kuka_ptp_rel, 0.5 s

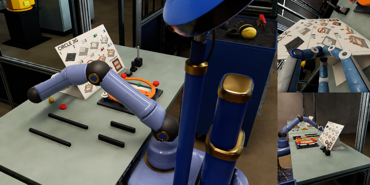R joints -11 46 1 77 -80 95 -55, 615 -138 128, 3 -99 -10, 2 10 -99, 2, tips 0 -11 145, 6 1 145, -8 4 147. Torso joints 377. Base. Camera -188 760 747, 37 -76 -53, -90 -44 0

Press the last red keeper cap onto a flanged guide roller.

PTP_REL {A1 3.95, A2 -1.52, A3 -1.94, A4 2.91, A5 -2.04, A6 -5.71, A7 0.55}
GRIP(0.0)
SET_index({index_x -0.8, index_y 1.4, index_z 0.5})
SET_middle({middle_x 0.4, middle_y -1.0, middle_z -0.8})
